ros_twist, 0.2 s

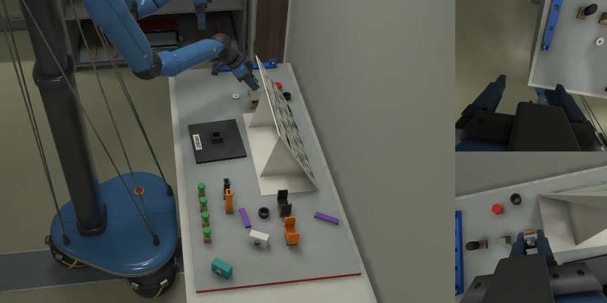R 579 46 127, 57 0 -82, 0 -100 0, 23. L 411 355 232, 0 0 -100, 0 -100 0, 94. Base. Camera 257 -1551 1348, 10 71 -70, 99 -13 0

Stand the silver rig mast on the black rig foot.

right_twist: {linear: {x: -0.161, y: -0.173, z: 0.082}, angular: {x: 0.01, y: 0.02, z: 0.09}}
right_gripper: {position: 0.012}
left_twist: {linear: {x: 0.000, y: 0.000, z: 0.000}, angular: {x: 0.00, y: 0.00, z: 0.00}}
left_gripper: {position: 0.094}
cmd_vel: {linear: {x: 0.000, y: 0.000}, angular: {z: 0.00}}
